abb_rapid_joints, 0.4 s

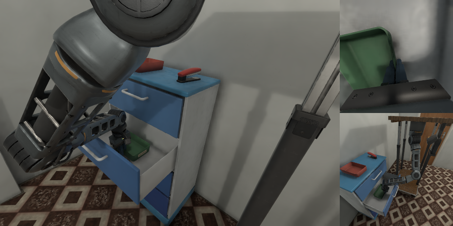R joints -32 43 105 88 136 73 113, 706 -222 521, 0 -10 -99, 1 99 -10, 7. Torso joints 269. Camera 150 164 1102, 51 -73 -45, -79 -61 9
MoveAbsJ [-32.0,42.6,105.0,87.8,135.9,72.8,113.3], vmax, fine, tool0;
g_MoveTo 6.6;
Set_torso [269.4];

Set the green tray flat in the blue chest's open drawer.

MoveAbsJ [-31.8,42.7,105.1,87.5,135.8,72.4,113.2], vmax, fine, tool0;
g_MoveTo 0.2;
